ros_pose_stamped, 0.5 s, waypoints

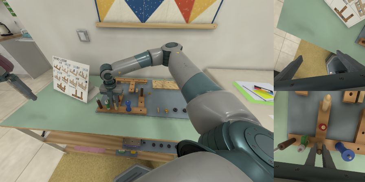R 548 -93 76, 0 0 -100, -53 -84 0, 19. L 632 337 251, 0 0 -100, 0 -100 0, 128. Base. Head -28 43. Camera 126 -38 583, 64 -34 -69, -47 -88 0
right_pose: {position: {x: 0.5479, y: -0.0931, z: 0.0763}, orientation: {x: -0.960, y: 0.278, z: 0.001, w: 0.001}}
right_gripper: {position: 0.0187}
left_pose: {position: {x: 0.6319, y: 0.3365, z: 0.2506}, orientation: {x: 1.000, y: 0.000, z: -0.001, w: 0.000}}
left_gripper: {position: 0.1280}
base: {forward: 0.0000, left: 0.0000, turn_left: 0.000}
head: {pan: -0.488, tilt: 0.756}

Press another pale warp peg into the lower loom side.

right_pose: {position: {x: 0.5484, y: -0.0935, z: 0.0757}, orientation: {x: -0.962, y: 0.274, z: 0.002, w: 0.001}}
right_gripper: {position: 0.0327}
left_pose: {position: {x: 0.6318, y: 0.3364, z: 0.2515}, orientation: {x: 1.000, y: 0.001, z: -0.001, w: 0.000}}
